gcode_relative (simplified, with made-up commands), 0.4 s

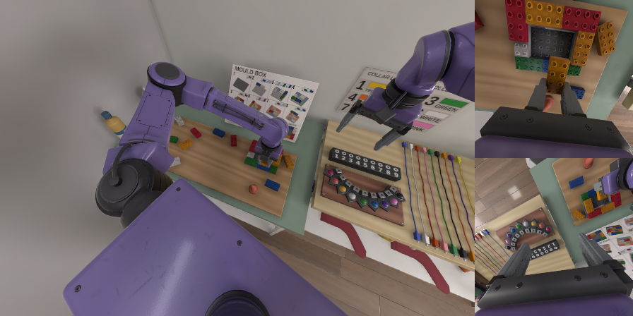R 538 -56 355, 0 0 -100, 0 100 0, 94. L 443 155 104, 0 0 -100, 21 -98 0, 31. Base. Head 38 59. Camera 103 42 704, 40 31 -86, 61 -79 0

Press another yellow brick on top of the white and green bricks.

T2 G91 G1 X-5.3 Y51.8 Z-16.1 A0.1 B0.2 C2.6 S0.6
